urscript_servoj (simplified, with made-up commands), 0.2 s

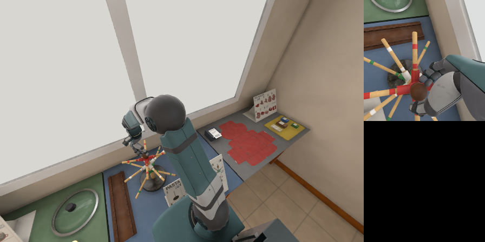R joints -18 27 105 48 -16, 477 138 334, -50 -33 -80, 67 44 -60, 45, tips 15 17 125, 24 76 125, 6 77 126. Torso joints 768. Base. Camera 14 133 966, 65 -35 -67, -48 -88 0
servoj([-0.3082, 0.4669, 1.8317, 0.8446, -0.2713])
rq_move(136)
set_thumb([0.015, 0.017, 0.125])
set_index([0.024, 0.076, 0.125])
set_middle([0.006, 0.077, 0.126])
set_torso([0.768])
set_base([0.000, 0.000, 0.0000])

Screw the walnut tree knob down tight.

servoj([-0.3510, 0.4587, 1.8450, 0.8391, -0.7434])
set_base([0.000, 0.000, 0.0001])
